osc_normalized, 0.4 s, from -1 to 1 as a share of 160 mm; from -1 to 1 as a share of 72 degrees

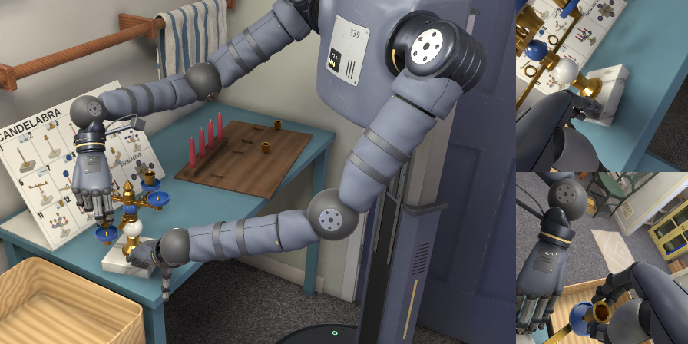R 615 -103 200, 1 0 -100, 18 98 0, 19, tips 15 29 125, 24 63 125, 5 63 126, -10 43 56, -22 42 50. L 526 -67 32, 12 -15 -98, -13 98 -17, 96, tips 15 12 123, 21 -106 124, 4 -107 125, -13 -107 122, -28 -104 102. Base. Camera 735 935 882, -36 -79 -49, -91 40 3

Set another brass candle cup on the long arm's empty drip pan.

[0.004, 0.002, -0.067, 0.000, 0.000, 0.000, 0.91, 0.000, 0.000, 0.000, 0.000, 0.000, 0.000, 0.000, 0.000, 0.000, 0.000, 0.000, 0.000, 0.000, 0.000, 0.000, 0.000, 0.000, 0.000, 0.000, 0.000, 0.000, -1.00, 0.000, 0.000, 0.000, 0.000, 0.000, 0.000, 0.000, 0.000, 0.000, 0.000, 0.000, 0.000, 0.000, 0.000, 0.000, 0.000, 0.000, 0.000]
